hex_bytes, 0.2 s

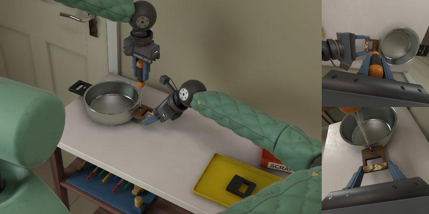R 8 925 1109, -59 73 34, 50 0 87, 66. L -32 772 1133, 0 100 0, -80 0 60, 28. Base. Camera 972, 3 62 78, 100 -4 0

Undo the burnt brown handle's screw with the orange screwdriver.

8008008008008008007CA8147F78007FE7ED2F7FFF800800800
